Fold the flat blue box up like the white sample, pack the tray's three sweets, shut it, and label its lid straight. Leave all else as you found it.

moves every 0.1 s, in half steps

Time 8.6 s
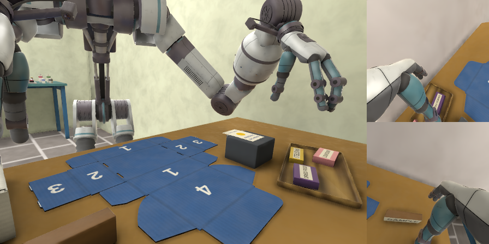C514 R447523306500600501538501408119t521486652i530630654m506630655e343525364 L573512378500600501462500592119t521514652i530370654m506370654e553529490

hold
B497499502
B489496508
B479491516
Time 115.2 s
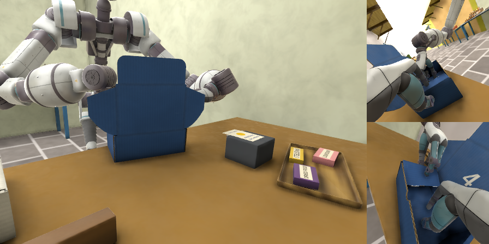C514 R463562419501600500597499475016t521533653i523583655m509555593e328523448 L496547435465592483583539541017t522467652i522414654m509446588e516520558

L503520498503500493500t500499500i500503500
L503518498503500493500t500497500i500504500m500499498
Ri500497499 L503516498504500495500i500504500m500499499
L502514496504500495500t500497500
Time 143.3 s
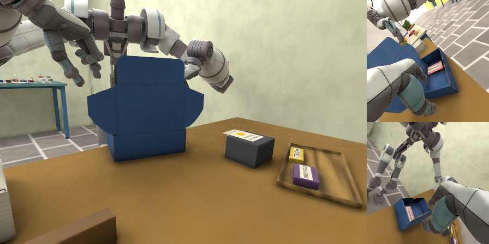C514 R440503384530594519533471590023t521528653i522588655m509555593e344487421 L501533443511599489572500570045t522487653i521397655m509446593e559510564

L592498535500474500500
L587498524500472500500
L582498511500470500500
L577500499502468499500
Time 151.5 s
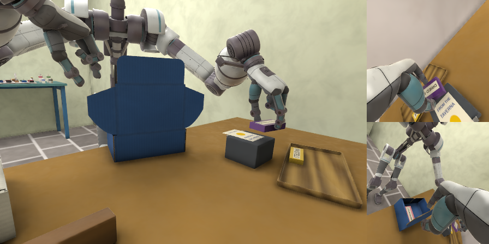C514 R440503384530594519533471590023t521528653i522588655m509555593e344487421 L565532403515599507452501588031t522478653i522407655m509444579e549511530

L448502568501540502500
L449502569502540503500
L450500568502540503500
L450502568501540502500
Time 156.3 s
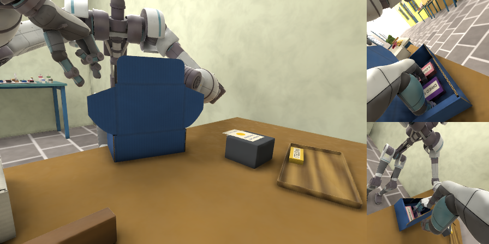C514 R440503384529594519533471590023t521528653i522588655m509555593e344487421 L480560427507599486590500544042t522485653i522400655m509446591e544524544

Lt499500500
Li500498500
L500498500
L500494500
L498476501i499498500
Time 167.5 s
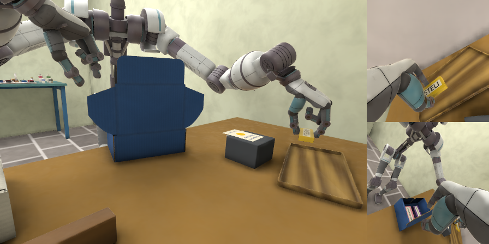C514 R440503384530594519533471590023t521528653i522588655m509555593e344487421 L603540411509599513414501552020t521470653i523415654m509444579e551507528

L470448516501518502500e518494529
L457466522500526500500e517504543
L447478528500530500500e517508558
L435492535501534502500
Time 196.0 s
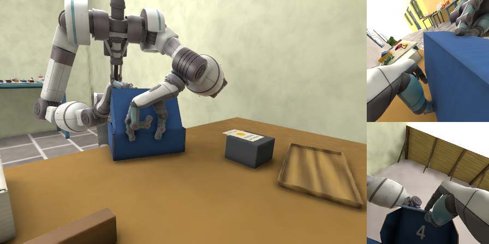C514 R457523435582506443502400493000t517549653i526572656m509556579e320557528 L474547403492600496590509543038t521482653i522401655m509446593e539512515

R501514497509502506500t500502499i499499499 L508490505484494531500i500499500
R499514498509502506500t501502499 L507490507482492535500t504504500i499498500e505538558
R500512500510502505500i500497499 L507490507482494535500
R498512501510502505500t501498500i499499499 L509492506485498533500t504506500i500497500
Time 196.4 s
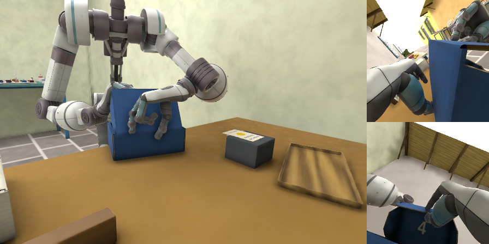C514 R457526435582511443505401488000t516548652i525576656m509556579e320557531 L474544403470594484584534543041t521484653i521399655m509446593e540519525

R500512500510500505500t502498499i499497498m500499503 L507492507486502530500t504505500i500499500
R499514498511500507500t503494500i499500498m500499505 L504494507489510528500t504508500i500497500
R501514497514502508500t504496500i500497498m500499507 L502496508491516524500t504505500i500499500
R501514497514502508500t505493500i500500498m500500506 L500498507495524519500t504509500i500496500
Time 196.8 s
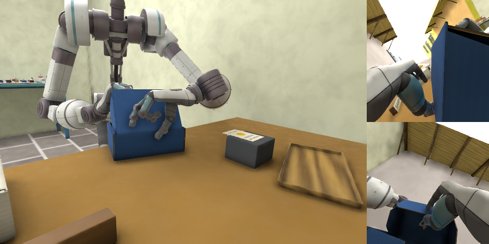C514 R457528436581518444509402480005t520541653i524579655m509554585e320557534 L474542404452585481579552533047t522488653i521396655m509446593e536525529

R502512499516500507500t504493500i499500499m500500506 L499498510497530514500t504506500i500499500
R501512497517500508500t503490500i498504499m500500506 L498498508497534511500t504509500i500496500
R501512497517500508500t500494501i499504500m500499504 L498498508498532508500t504506500i500498500
R500512500520500509500t499497501i499504500m500500503 L497498507499528506500t503507499i500496500
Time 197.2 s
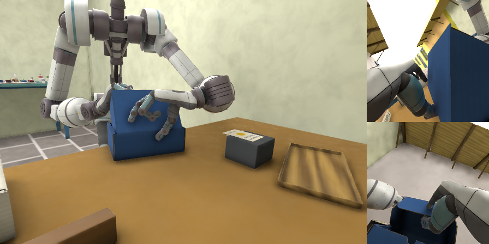C514 R457530436580528447513405471017t523532653i523585654m509554591e321557538 L474541406442581491580558513055t522495653i521393655m509446593e532524521

R497512502522500510500t499499501i499504500 L496500505501526502500i500498500
R496512505523502511500 L496500505501522497500t503503500
R496512505525502513500t499499500i499500500 L498500504501516494500t502501500
R497512507525500513500 L498502504500512493500t499495501i501503500
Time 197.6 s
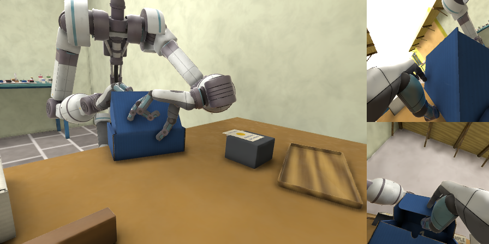C514 R456533438577542452520413456020t522531654i522588654m509554592e325558546 L473541407443582499582557502059t523498653i520391655m509446593e530521514

R497512507523500511500i499501500 L495502503502512492500t499489501i502507500m500500497
R497514507522500510500i500501500 L495504503502512492500t499485501i502512501m500501496
R497514507520500509500t500499500i500498501 L496506505501510490500i502510500m500500496e505482485
R499514506517500508500e527502525 L498508504499508491500t501495500i502506501m500500496
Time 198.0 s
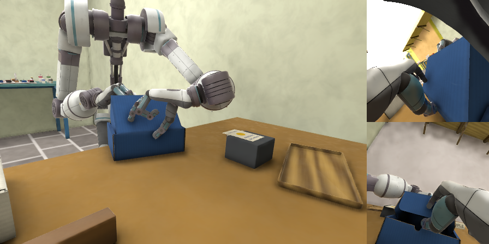C514 R455536440575553459525421444019t521530653i523585654m509554592e329558551 L473541408447585503585553496046t521487654i520396655m509446588e530518510

R499516506514500508500 L498508504499508491500t501499500i502503500m500500497
R499518506510500505500 L498508504501508490500t501501500i501500500m500501500
R498516504508500505500 L495506503501508490500t501504500i501498500m500500504
R498516504507500503500i499503500 L495506503499506491500t501506500i501497500m500500506
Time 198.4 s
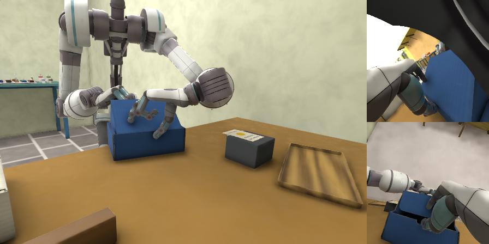C514 R454539442573558463528426439019t521530653i523584655m509554592e332558555 L473542408452587505587549491048t521489654i520394654m509446589e530516508

R499516506507500503500 L495506503498506489500t501506499i502496500
R499518506i499504501 L496506505498506489500
R498518504i499504501 L493506504498506489500t500501500
R498518504501500502500i499505501 L493508504499506491500
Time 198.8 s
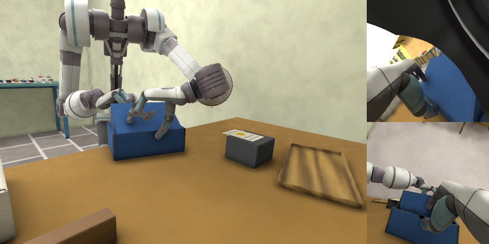C514 R454543443572560465529428437019t521530653i523584655m509554593e331557557 L472542409457590506589543488054t521493653i520391654m509446592e530514507

R497514507i499505500 L493508504500506488500
R495508510 L495508503500506488500i503499501
R492504514i499505500 L493510504498506489500
R490498518 L491512505497508488500
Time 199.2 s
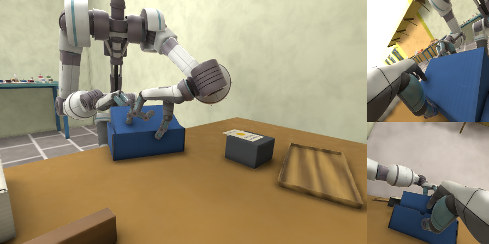C514 R452545446572560465529428437020t521530653i523585654m509554593e329556559 L472542409462592507591539485055t521493653i521389655m509446592e530513505

R489494521i499505501 L491510505497508488500
R487490525 L493508504497508488500i503502501
R485490526i500499500 L494508506497508488500t500501500i502502500
R482488525i500497500 L494508506498508485500
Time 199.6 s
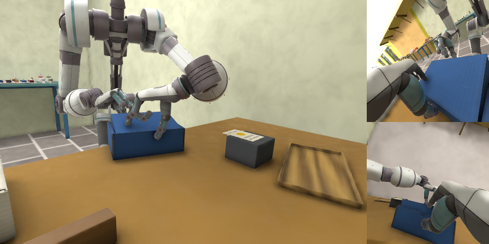C514 R449543451572560465529428437021t521530653i522589655m509554593e326554564 L471544410469595507593532479055t521493653i522388655m509446592e530511504

R481488523 L494508506498508485500t500501500
R479486520 L495508503496508486500
R481488519 L495510503497506488500t500501500i501503501
R483490515i500499499 L496510505498506489500
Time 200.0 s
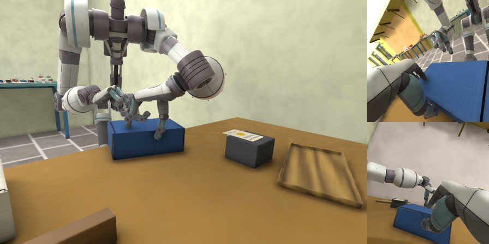C514 R445540455572560465529428437021t521530653i522587655m509554593e322551569 L471545411477597507594524475056t521494653i522389655m509446592e530510503

R487492513 L498506504498504489500
L498504501
L498506501498502497500i501503500
hold
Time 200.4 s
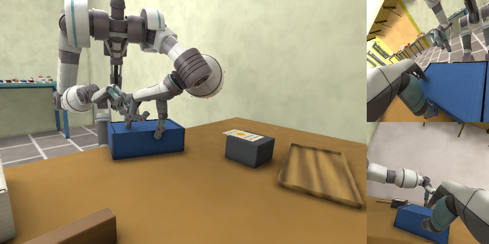C514 R444539456572560465529428437020t521530653i522586654m509554593e320550570 L471545411480598506594521473056t521494653i522389655m509446592e530509502

hold
R500500500
Li501503500
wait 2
Li500504501
R500502500
Li501504501
hold
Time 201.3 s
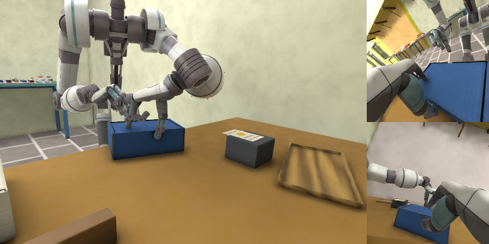C514 R444539457572560465529428437020t521530653i522586654m509554593e320550570 L471545411479598506594521472056t521494653i521389655m509446592e530509502

L501500497
L503490493
Rt500504500i500498501 L507470489
Rt500506500i500496501 L510448489i500499500
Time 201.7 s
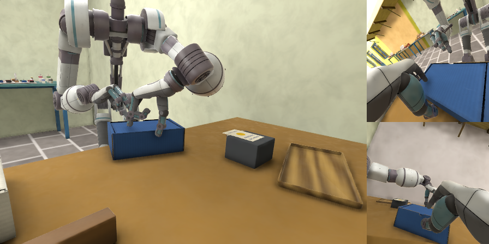C514 R444539456572560465529428437018t521532653i522585655m509554593e320550570 L472541410480598506594520472054t521494653i522393655m509446592e531508501

R499492491499494506500i501495500 L515438498498500497500t500497500i499501500e518468491
R496480479497482514500t500505499i501494499 L523438507496502493500t500494500i499504500e529466501
R493470466496474521500t500501500i500498500 L533448515492504486500t500491500i499508500
R493470462496470524500 L542466519486506478500t500489500i500509500
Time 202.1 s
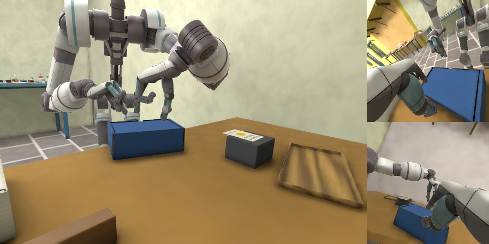C514 R443535452569567472544431443011t521536653i523580655m509554593e312551554 L477529411488599501595512470044t521487653i521398655m509446592e536501501

R495470461496470524500 L550476523483508473500t500489500i500509500
R497472462496470524500 L557482528481508469500t500490500i501509500
R500474462496470524500 L558484530481510469500t500491500i501510500
R505476459493470523500 L560486529481510469500t500491500i501511500
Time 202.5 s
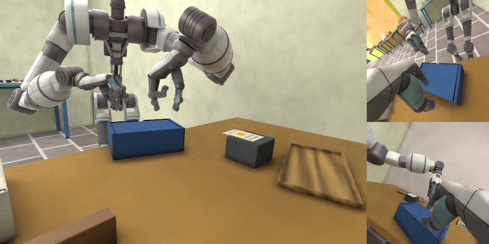C514 R443530445562577484566438457012t521536653i523581655m509554593e298545516 L490525416509599487592487464026t521475654i522410655m509446592e545496507

R508478455495470522500 L559492527483510468500t500491500
R511482453496470524500e487432339 L560496529484512470500t500490500i501507500
R515484448496470524500 L563496529484514470500t500499499i501506499
R520486448496470524500 L566500530484514470500t501490497i502515496m500500498
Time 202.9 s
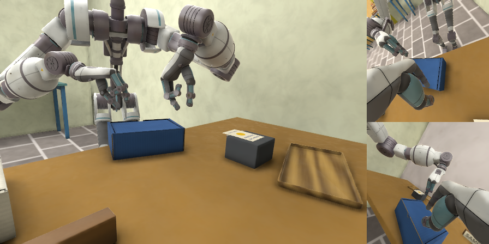C514 R445527436552585492581448473012t521536653i523581655m509554593e295532483 L501524421526593475585466460013t521466653i523419655m509446592e553491515

R523488446496470524500 L567504532486514469500t500499500i500502500m499499501e538474547
R525492445496470524500 L567510532486516469500t500498500i500501500m499499501e537476552
R528492443496470524500 L568514531486518469500t501490497i502509497m500500498
R531492443496470524500 L569520532487518471500t500500501i500497501m500500501
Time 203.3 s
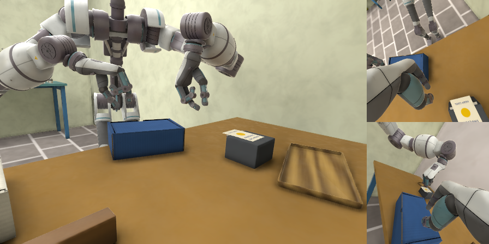C514 R449525424536593499593464496012t521536653i523581655m509554593e303521460 L518526427543581460568442455000t522458651i525429652m508446591e561487526

R531494443496470524500 L570526534487518471500t500497500i500502500m501500500
R531494443496472524500 L572526533487520471500t499505502i498492502m500500502
R529494444494472525500 L566526530490518473500
R529492444494470525500 L552520524492514479500
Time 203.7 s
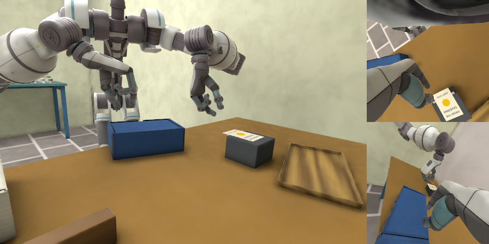C514 R455524413520598502596480517012t521536653i523581655m509554593e319514443 L532530433552568447549426453008t521462653i523422655m509446593e567485540

R529492444494470525500 L530514514495510489500
R531494443496472524500 L513506506499504494500t500501500
R527496448495474522500
R520496457494478518500 L500500500500500500500
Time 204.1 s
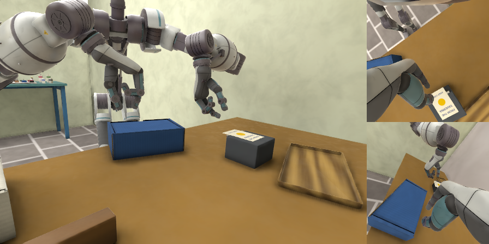C514 R460523401504600501593496537012t521536653i523581655m509554593e337506431 L535532434553565445544424453009t521463653i523421655m509446593e568484544

R514496473496486512500
R507496489
hold
hold
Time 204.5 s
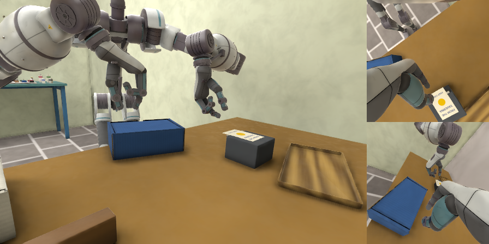C514 R461523399501600500591499541012t521536653i523581655m509554593e343503428 L535531434552565445544424453009t521463653i523421655m509446593e568484544

R500502500500500500500
R500502500 L504508495
L511518491
L517532485
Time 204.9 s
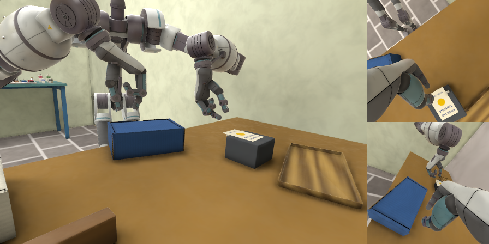C514 R461523399500600500591499541012t521536653i523581655m509554593e343503428 L537534433552565445545424453009t521463653i523421655m509446593e568485544

L522542482
L522546479
L519544481
L516536483
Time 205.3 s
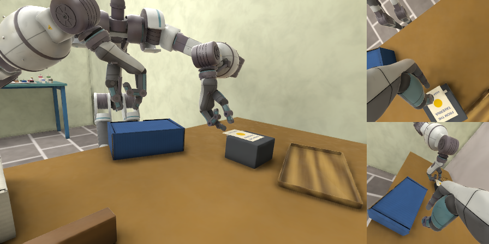C514 R461523399500600500591499541012t521536653i523581655m509554593e343503428 L541543429552565445545424453009t521463653i523421655m509446593e567488543

L515528486
L515520486t500497500i500502500
L515512486t500495500i500504500
L512506488
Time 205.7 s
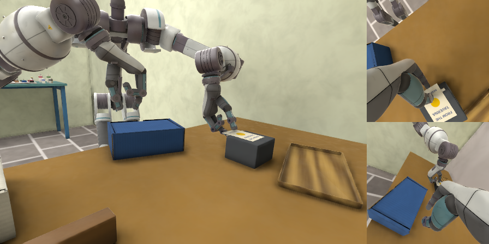C514 R461523399500600500591499541012t521536653i523581655m509554593e343503428 L544547426552565445544424453004t521460653i524424655m509446593e566489542

Lt500496500i501504500
Lt500496500i501504500
Lt500496500i501504500
Lt500496500i500504500
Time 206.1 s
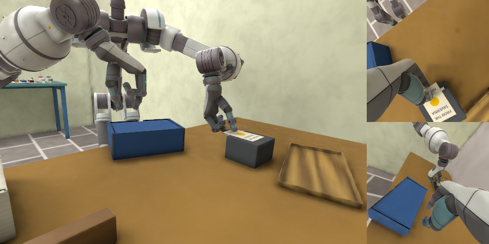C514 R461523399501600500591499541012t521536653i523581655m509554593e343503428 L544547425552565445544424453000t522455653i525429655m508446593e565489541

Lt500496500i500504500
Lt500496500i500504500
Lt500501500i501505500
Lt500498499i501503499
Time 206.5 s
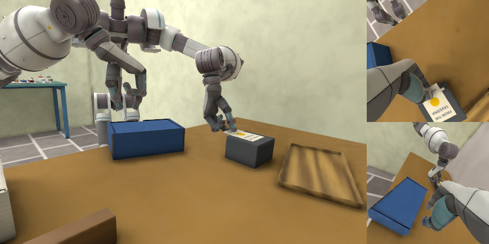C514 R461523399501600500591499541012t521536653i523581655m509554593e343503428 L544547426552565445544424453000t522454654i525431656m508446593e565489541

Lt500493498i501506498m500500498
Lt501487496i501509496m500501496
Lt501487496i501510496
Lm500500496
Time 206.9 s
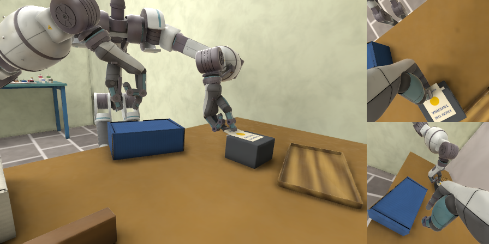C514 R461523399501600500591499541012t521536653i523581655m509554593e343503428 L544546425552564444544424453000t522452653i525434654m508446589e565489541

Li501508497m500500496
Lm500500496
L500500500500500500500m500500496
L502494499499500498500m500500496
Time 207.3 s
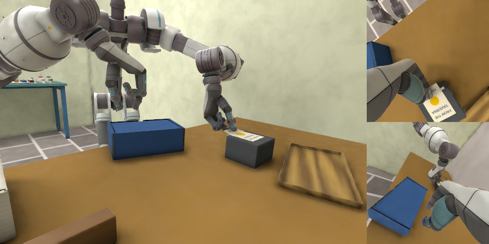C514 R461523399501600500591499541012t521536653i523581655m509554593e343503428 L544546425553564444544423454000t522452653i525434654m509446584e566489541

L502482499495500496500m500500496
L502470499493500493500m500500496
L498454504489500490500
L490440511487500487500m500499498
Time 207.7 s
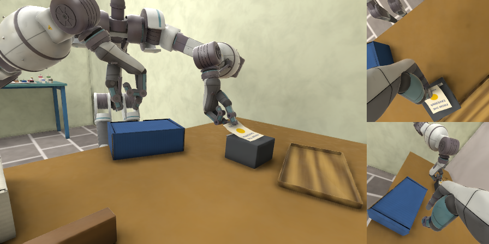C514 R461523399501600500591499541012t521536653i523581655m509554593e343503428 L545540425555559441541419457000t522450653i525435654m509446580e566487542

L482428520484500486500e515474517
L470422528483500484500
L469424533486500485500
L471434530488500488500
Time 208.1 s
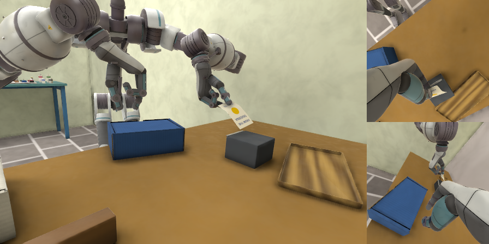C514 R461523399501600500591499541012t521536653i523581655m509554593e343503428 L539522431561545435531411468000t521450653i525435654m509445579e569483546

L482456520492500491500
L491482508
L498496501
hold
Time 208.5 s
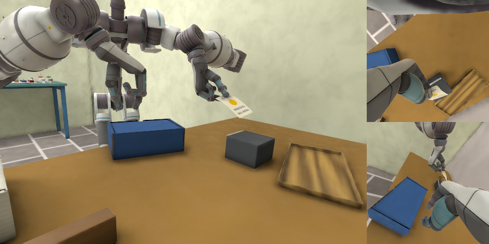C514 R461523399501600500591499541012t521536653i523581655m509554593e343503428 L537518433563541434528409470000t521450653i525435654m509445579e570481547

hold
B496498500
B486492500
B472483500
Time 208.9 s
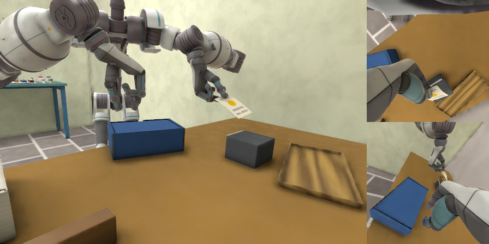C514 R459524400500600501591500541012t521536653i523581655m509554593e341503429 L536520434562542434529409469000t521450653i525435654m509445579e568481548

L491494505 B460477500
Lt502490497m500499499 B456474500
B460477500
B472484500
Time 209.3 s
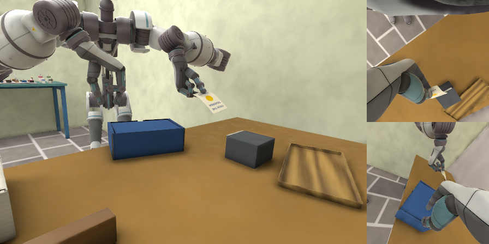C514 R441522414501600500591499541012t521536653i523581655m509554593e326503441 L517517448563541434527409470000t522450653i525434654m509444578e553481560

B488493500
hold
hold
hold
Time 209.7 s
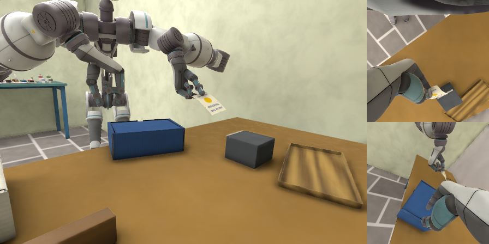C514 R442524413500600501591499541012t521536653i523581655m509554593e323503443 L518519447563542434528409470000t522450653i525434654m509444578e550481562

hold
hold
hold
hold
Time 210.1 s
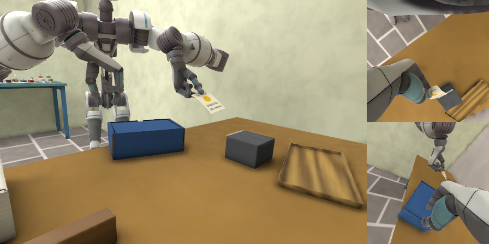C514 R441523414501600500591499541012t521536653i523581655m509554593e323503443 L517518448563541434528409470000t522450653i525434654m509444578e550481562

hold
hold
hold
L475500501500504500500
